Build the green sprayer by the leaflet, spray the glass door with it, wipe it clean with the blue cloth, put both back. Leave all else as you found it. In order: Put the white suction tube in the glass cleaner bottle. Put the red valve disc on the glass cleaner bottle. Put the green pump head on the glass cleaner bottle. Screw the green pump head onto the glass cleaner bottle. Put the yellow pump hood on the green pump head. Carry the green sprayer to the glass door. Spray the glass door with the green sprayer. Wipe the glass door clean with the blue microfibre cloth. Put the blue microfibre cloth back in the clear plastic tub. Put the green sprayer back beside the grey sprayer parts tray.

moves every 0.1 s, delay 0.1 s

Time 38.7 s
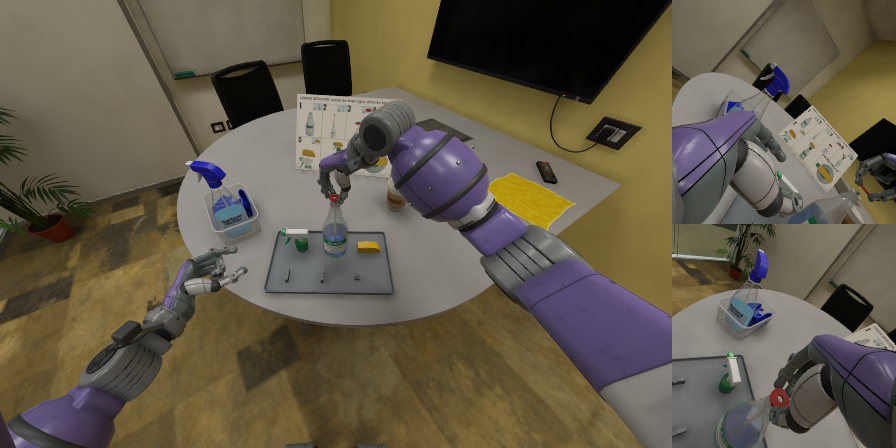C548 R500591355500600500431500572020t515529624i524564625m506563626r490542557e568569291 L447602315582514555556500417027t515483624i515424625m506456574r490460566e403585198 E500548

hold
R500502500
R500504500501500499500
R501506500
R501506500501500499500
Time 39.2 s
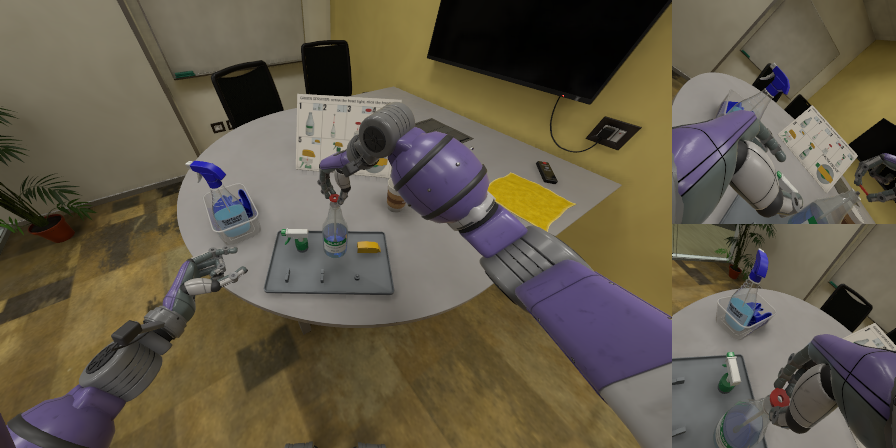C548 R500591355500600501431500572020t515529624i524564625m506563626r490542557e568569291 L447602315582514555556500417027t515483624i515424625m506456574r490460566e403585198 E500548

R500506500
R500506500
R500506500
R500505500
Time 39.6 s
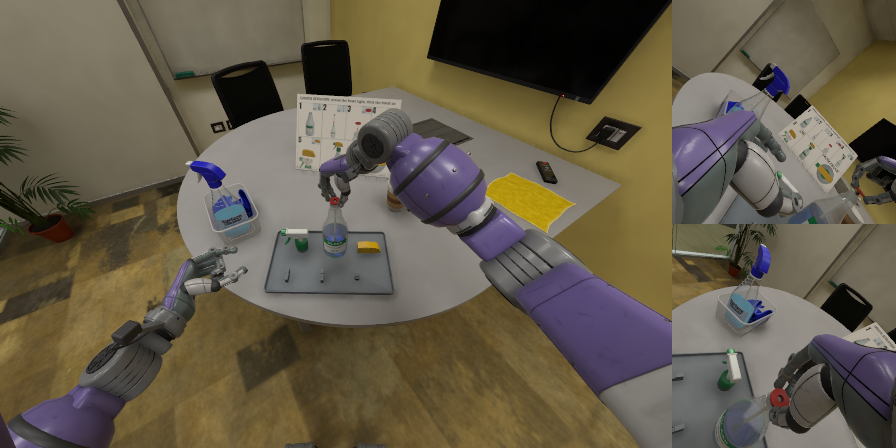C548 R500594355501600501431500572020t515529624i524564625m506563626r490542557e568570290 L447602315582514555556500417027t515483624i515424625m506456574r490460566e403585198 E500548

R500503500
hold
hold
Rt500504499i500498499m500498499
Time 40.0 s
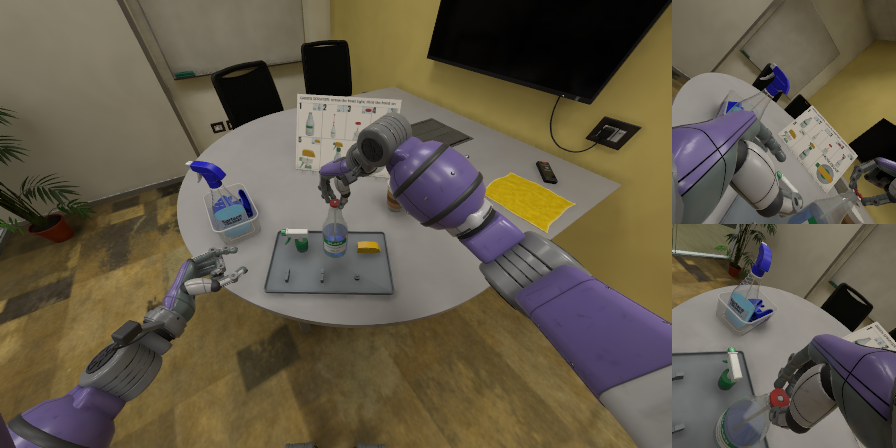C548 R500595355501600502431499572020t515529624i524564625m506563625r490542557e568571290 L447602315582514555556500417027t515483624i515424625m506456574r490460566e403585198 E500548

Rt500501500i500500501m500500501
Rt500499500i500501500m500501500
Rt500498500i500502500m500502500
Rt500498500i500503500m500503500
